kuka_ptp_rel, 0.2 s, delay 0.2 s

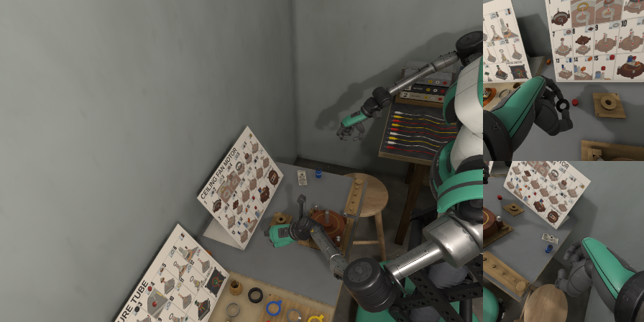R joints 18 95 -45 121 67 -27 34, 395 -322 189, -4 17 -98, 99 17 -1, 10, tips 17 29 107, 18 65 108, 6 43 74, -10 40 66, -21 39 60. L joints 63 43 -97 89 19 -43 114, 551 138 83, 16 -37 -91, -92 -39 0, 14, tips 17 -26 107, 17 -66 108, 6 -45 63, -10 -41 57, -22 -41 51. Torso joints 361. Base. Camera 238 836 1235, 37 -62 -70, -91 -39 -13

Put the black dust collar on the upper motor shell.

R: PTP_REL {A1 0.02, A2 0.13, A3 0.02, A4 0.01, A5 0.24, A6 0.07, A7 -0.15}
R: GRIP(9.8)
L: PTP_REL {A1 1.91, A2 1.35, A3 -2.10, A4 7.80, A5 -0.93, A6 -2.22, A7 -0.90}
L: GRIP(0.0)
